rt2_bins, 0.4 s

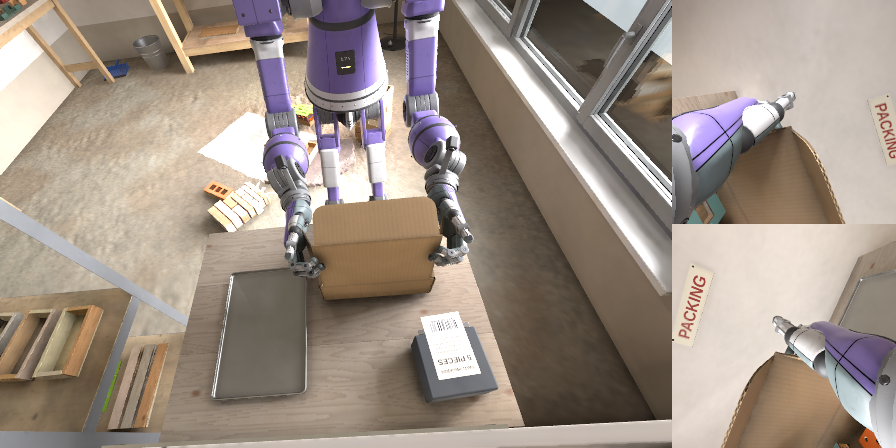R 614 -68 215, 60 79 9, 78 -56 -27, 0, tips 64 96 80, 23 80 105, 5 84 111, -13 80 106. L 615 96 217, 60 -79 9, -78 -56 26, 0, tips 65 -96 79, 23 -81 105, 5 -84 111, -13 -81 106. Base. Camera 896 -21 690, -58 -6 -81, 5 99 -10

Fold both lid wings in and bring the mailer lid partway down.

0 113 140 120 129 101 118 255 128 128 128 128 128 128 128 128 128 128 128 128 113 116 120 126 100 138 255 128 128 128 128 128 128 128 128 128 128 129 128 128 128 128
